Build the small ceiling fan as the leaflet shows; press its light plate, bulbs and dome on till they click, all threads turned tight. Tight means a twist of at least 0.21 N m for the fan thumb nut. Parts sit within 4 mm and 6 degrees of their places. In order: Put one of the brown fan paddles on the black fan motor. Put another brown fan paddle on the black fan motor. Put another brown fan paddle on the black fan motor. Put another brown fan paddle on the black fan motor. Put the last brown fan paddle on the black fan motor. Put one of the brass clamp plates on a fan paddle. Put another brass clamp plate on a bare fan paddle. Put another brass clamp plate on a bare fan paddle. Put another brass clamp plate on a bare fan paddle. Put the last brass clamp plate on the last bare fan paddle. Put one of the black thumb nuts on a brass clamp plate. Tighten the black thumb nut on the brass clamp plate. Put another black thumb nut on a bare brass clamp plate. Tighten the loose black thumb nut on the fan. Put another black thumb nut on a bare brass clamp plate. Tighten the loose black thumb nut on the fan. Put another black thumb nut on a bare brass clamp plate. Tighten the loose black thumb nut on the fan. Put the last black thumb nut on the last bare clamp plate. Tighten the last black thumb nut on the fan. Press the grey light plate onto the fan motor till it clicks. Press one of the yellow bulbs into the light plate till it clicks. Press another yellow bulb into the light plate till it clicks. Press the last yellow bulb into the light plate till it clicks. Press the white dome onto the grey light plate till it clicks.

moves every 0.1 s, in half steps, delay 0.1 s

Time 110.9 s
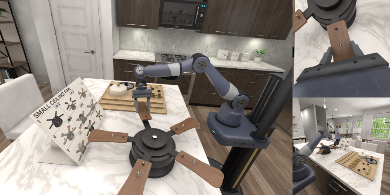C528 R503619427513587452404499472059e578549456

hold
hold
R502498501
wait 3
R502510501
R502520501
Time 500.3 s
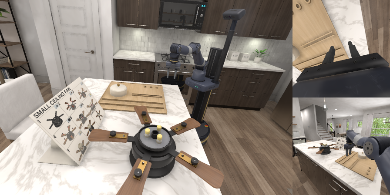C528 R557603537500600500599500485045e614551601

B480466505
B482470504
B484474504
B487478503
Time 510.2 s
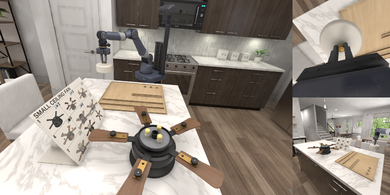C528 R407594582501600500599499487021e467535642

R450468545500512500500
R468476533499508502500
R479484521500506500500
R487488516500504500500
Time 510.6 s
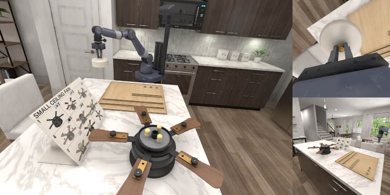C528 R396587592501600500598499478021e461537646

R492494510
R495492509
R497494505500502500500
hold
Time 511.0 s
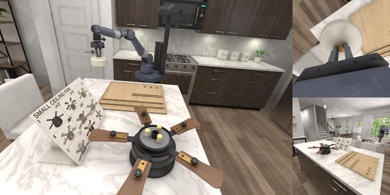C528 R394585594501600500597499476021e459538646

hold
hold
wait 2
R504496502
hold
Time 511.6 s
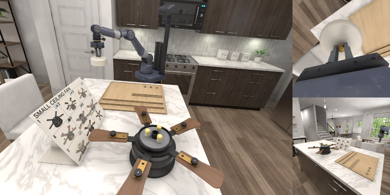C528 R394585594501600500597499475021e459538646

hold
R502498501
hold
hold
B497503499
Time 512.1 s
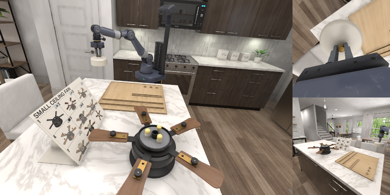C528 R394585594501600500597499475021e459538646

B492507498
B486512497
B481517497
B476523496
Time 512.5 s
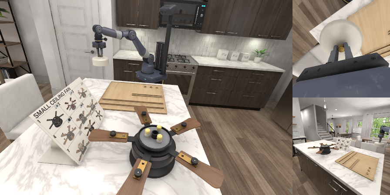C528 R399585595501600500597499475021e463538647

B471527494
B467531493
B463535492
B458539491
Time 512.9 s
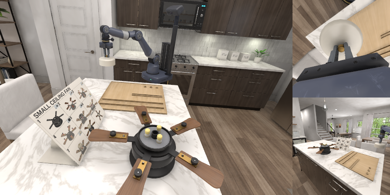C528 R415585598501600500596499473021e479538648

B455541491
B453543491
B451546490
B449547489
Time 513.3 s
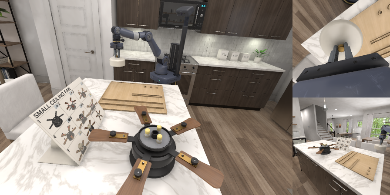C528 R439585601501600500595499470021e504538649

B448548489
B448549490
B448549490
B449548489
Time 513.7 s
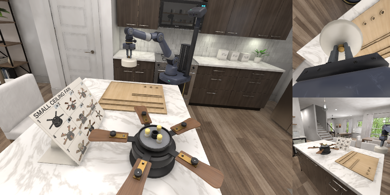C528 R467585604501600500594499467021e533538650

B450547489
B452544490
B454542491
B457540492
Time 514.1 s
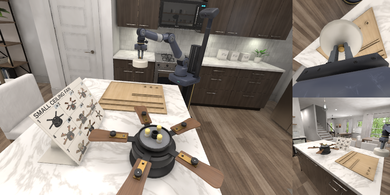C528 R494585606501600500593499464021e561538650

B461536492
B465532493
B469529494
B474524495
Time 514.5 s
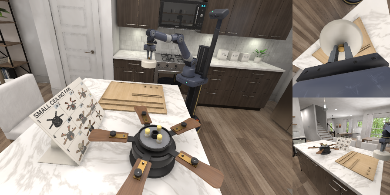C528 R514585607501600500593499462021e584538649

B479519495
B484514496
B490510498
hold
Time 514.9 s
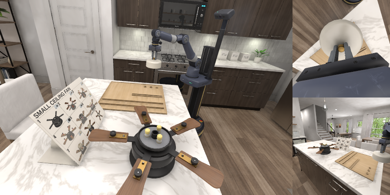C528 R525585607501600500592499461021e596538649

B500502500
B502504499
B504509498
B507514498
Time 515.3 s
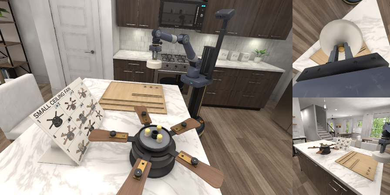C528 R525585606501600500592499461021e598538648

B509518497
B510521496
B512525496
B514528495
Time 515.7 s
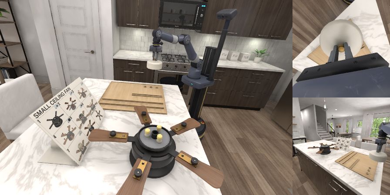C528 R526585598501600500592499460021e599538640

B516532494
B518536494
B520540494
B521542493
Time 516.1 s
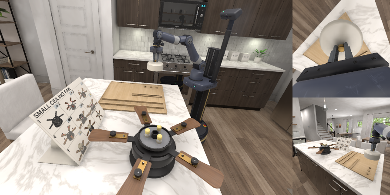C528 R526585585501600500591499458021e600538626

B522545492
B524549491
B525551491
B527553491
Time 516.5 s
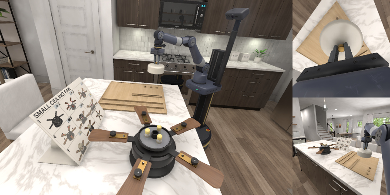C528 R527585566501600500590499456021e602538606

B528556491
B529558490
B530560490
B531562489
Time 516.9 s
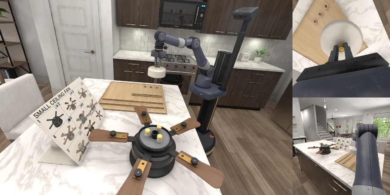C528 R528585543501600500588499453021e603538581

B531563489
B532565489
B533566489
B534567488
